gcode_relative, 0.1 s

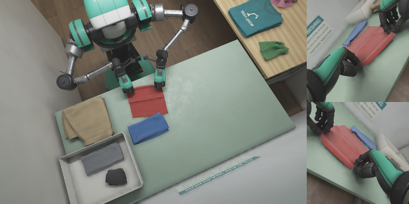R 455 -46 22, 18 1 -98, 98 5 18, 0, tips 19 46 121, 24 59 126, 4 56 125, -13 51 122, -27 54 109. L 492 133 23, 16 -10 -98, -85 49 -19, 0, tips 16 -45 122, 19 -62 125, 3 -60 125, -13 -55 122, -28 -57 109. Base. Camera 934 -54 1206, -27 9 -96, 39 92 -2

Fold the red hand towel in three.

T1 G91 G1 X0.9 Y-0.4 Z4.6 A0.1 B0.2 C0.3 S0.0
T1 M100 (index) -0.2 -0.2 0.9
T2 G91 G1 X0.9 Y-0.4 Z4.9 A0.1 B0.2 C0.0 S0.0
